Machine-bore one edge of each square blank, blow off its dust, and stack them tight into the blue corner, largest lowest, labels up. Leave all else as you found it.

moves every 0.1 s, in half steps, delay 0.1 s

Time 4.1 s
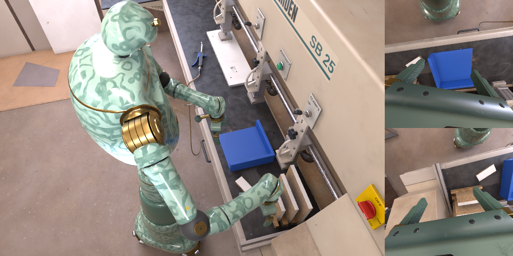C555 R553792363500600501476499597110e491726327 L522801467513599505526492596110e454750505

L584398563529592489500e584442582
L580390571535596492500e584428585
L570384579541596498500e579416585
L557382584547594504500e569404584
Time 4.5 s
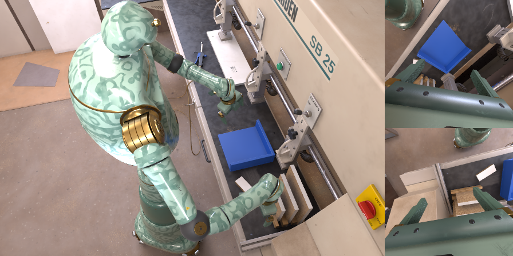C555 R553792363500600501476499597110e490726327 L539778482526595516579469553110e472735522

L543384588549590507500e556396578
L533384590551584513500e542394575
L523388589551576518500e532394567
L511396585548566520500e520398558
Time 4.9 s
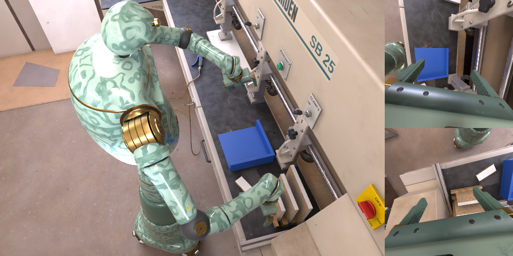C555 R553792363500600501476499597110e490726327 L546754500534589531594469486110e481713538

L502406579543556520500e508406551
L496420566536546520500e500420542
L493434556531536519500e497434533
L492450543524526516500e495450522
